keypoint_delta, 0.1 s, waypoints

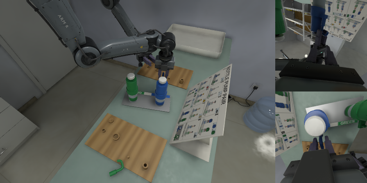R 121 543 575, 0 100 0, -98 0 20, 26. L 68 519 673, 47 -9 -88, 88 0 47, 28. Base. Camera 724, -3 76 65, 100 4 0

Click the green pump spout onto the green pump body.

R500500500500500500500500500 L500500500 B500500500
